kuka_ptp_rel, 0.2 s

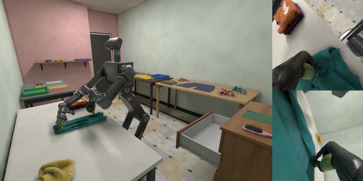R joints 46 10 -56 47 116 -42 -126, 591 47 807, 52 43 -73, -25 90 36, 0, tips 15 40 123, 16 56 124, 6 45 63, -10 44 55, -22 42 51. L joints 54 13 -91 110 43 -86 10, 297 -26 821, 10 47 -88, -13 88 45, 0, tips 10 -44 123, 17 -52 126, 6 -45 63, -10 -43 56, -22 -42 51. Torso joints 464. Base. Camera 642 1142 1370, -57 -78 -27, -81 59 -2

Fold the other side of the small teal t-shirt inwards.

R: SET_thumb({thumb_x -0.3, thumb_y -6.2, thumb_z 2.4})
R: SET_index({index_x -1.1, index_y 5.4, index_z 3.5})
R: SET_middle({middle_x 0.1, middle_y -0.1, middle_z 2.0})
R: SET_ring({ring_x 0.3, ring_y -1.4, ring_z 1.6})
R: SET_little({little_x -0.5, little_y -1.0, little_z 0.6})
L: PTP_REL {A1 -0.03, A2 -0.31, A3 -0.02, A4 -0.15, A5 -0.04, A6 -0.11, A7 0.12}
L: SET_thumb({thumb_x -2.7, thumb_y 11.1, thumb_z 8.6})
L: SET_index({index_x -3.0, index_y -10.3, index_z 9.1})
L: SET_middle({middle_x 0.0, middle_y 1.0, middle_z 3.1})
L: SET_ring({ring_x 0.2, ring_y 0.7, ring_z 2.1})
